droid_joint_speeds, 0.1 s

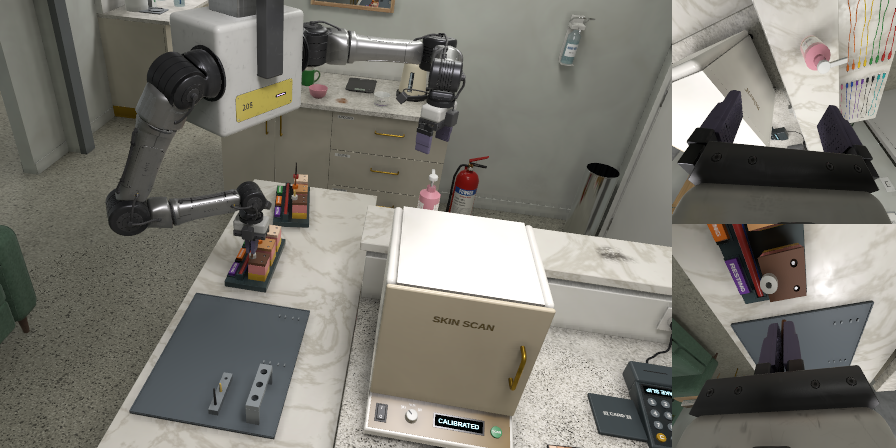R joints -19 22 -59 121 -6 -92 122, 92 -64 166, 0 -1 -100, 87 49 0, 5. L joints 87 47 -81 112 91 -97 65, 485 209 560, 0 0 -100, 0 100 0, 94. Torso joints 663. Base. Camera 1034 -961 1134, -48 68 -56, 78 62 7

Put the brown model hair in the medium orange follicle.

[-0.13, -0.40, -0.36, -0.19, -0.43, -0.15, 0.18, 1.00, 0.00, 0.01, 0.00, 0.01, 0.01, 0.00, 0.01, 0.00, -0.003, 0.000, 0.000, 0.00]
